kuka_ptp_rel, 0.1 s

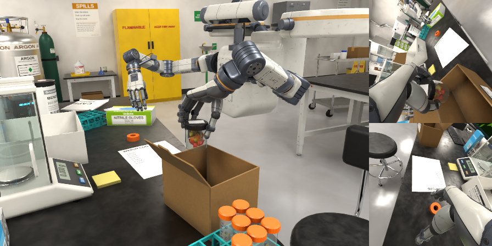R joints 75 49 -58 90 103 -92 -24, 425 -162 948, -27 -10 -96, 33 93 -18, 96, tips 15 -12 123, 21 106 124, 4 106 125, -13 107 122, -28 104 102. L joints 60 78 -30 64 112 -98 -89, 418 456 1008, 32 3 -95, -27 96 -7, 52, tips 15 -13 124, 21 -79 126, 4 -81 126, -12 -77 122, -28 -77 109. Torso joints 506. Camera 691 1105 1249, -32 -90 -30, -94 35 -3

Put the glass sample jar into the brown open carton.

L: PTP_REL {A1 1.14, A2 -0.57, A3 -0.01, A4 -2.36, A5 -1.21, A6 -1.26, A7 -1.55}
L: GRIP(36.5)
